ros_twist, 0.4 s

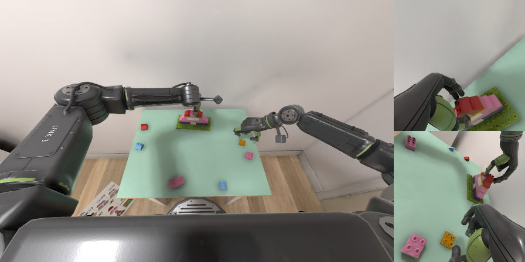R 428 -241 802, -1 -1 -100, 39 92 -1, 28, tips 16 17 107, 16 77 108, 6 44 74, -10 40 67, -21 39 60. L 566 -7 857, 7 2 -100, -99 10 -6, 39, tips 14 -18 125, 24 -72 125, 7 -72 125, -10 -41 57, -22 -41 52. Base. Head -1 55. Camera 95 -3 1346, 57 -1 -82, -2 -100 0

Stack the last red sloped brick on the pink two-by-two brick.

right_twist: {linear: {x: 0.000, y: 0.000, z: 0.000}, angular: {x: 0.00, y: 0.00, z: 0.00}}
right_gripper: {position: 0.028}
right_thumb: {thumb_x: 0.000, thumb_y: 0.000, thumb_z: 0.000}
right_index: {index_x: 0.000, index_y: 0.000, index_z: 0.000}
right_middle: {middle_x: 0.000, middle_y: 0.000, middle_z: 0.000}
right_ring: {ring_x: 0.000, ring_y: 0.000, ring_z: 0.000}
right_little: {little_x: 0.000, little_y: 0.000, little_z: 0.000}
left_twist: {linear: {x: -0.009, y: 0.111, z: 0.068}, angular: {x: -0.01, y: 0.03, z: 0.68}}
left_gripper: {position: 0.054}
left_thumb: {thumb_x: 0.001, thumb_y: 0.001, thumb_z: 0.001}
left_index: {index_x: 0.000, index_y: -0.008, index_z: 0.000}
left_middle: {middle_x: 0.000, middle_y: -0.005, middle_z: 0.001}
left_ring: {ring_x: 0.000, ring_y: 0.003, ring_z: 0.012}
left_little: {little_x: 0.002, little_y: 0.005, little_z: 0.012}
cmd_vel: {linear: {x: 0.000, y: 0.000}, angular: {z: 0.000}}
head: {pan: 0.00, tilt: 0.00}
